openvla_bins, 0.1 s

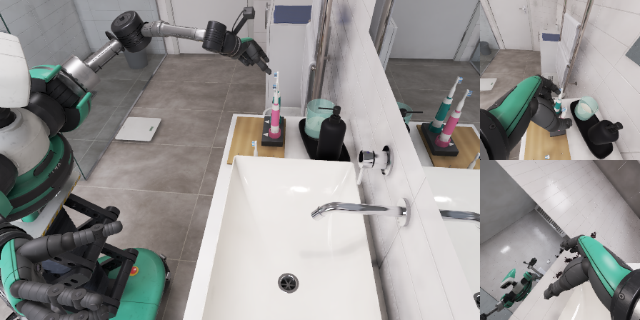R -157 118 378, 98 -15 9, 15 49 -86, 96, tips 15 -12 123, 21 106 124, 4 106 125, -13 107 122, -28 104 102. L 82 -293 1006, 71 52 48, 1 67 -74, 41, tips 15 -9 125, 15 -85 126, 6 -44 74, -10 -40 66, -21 -39 59. Base. Camera 791, -4 -73 -68

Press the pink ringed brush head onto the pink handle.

128 128 128 128 128 128 255 128 128 128 128 128 128 128 128 128 128 128 128 128 128 128 118 118 119 128 128 128 165 128 130 128 128 126 128 128 128 128 128 128 128 128 128 128 128 128 128
